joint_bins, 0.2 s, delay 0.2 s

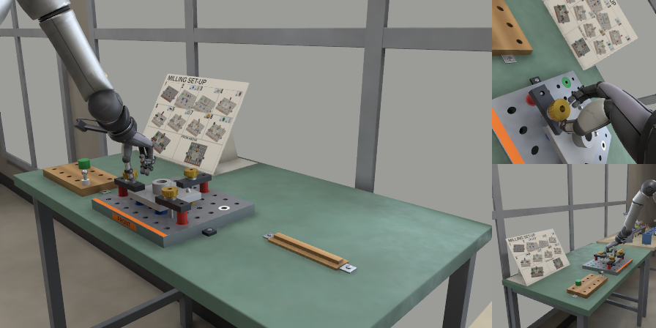R joints 140 3 -24 121 -39 22 41, 466 -299 92, 0 1 -100, 97 -25 0, 34, tips 12 16 104, 20 63 105, 5 62 105, -9 34 55. Torso joints 757. Base. Camera -479 -826 421, 93 25 -28, 27 -96 0

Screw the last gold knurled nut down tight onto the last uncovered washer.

128 130 127 129 127 129 127 102 130 130 128 128 128 128 128 128 128 128 128 128 128 128 128 128
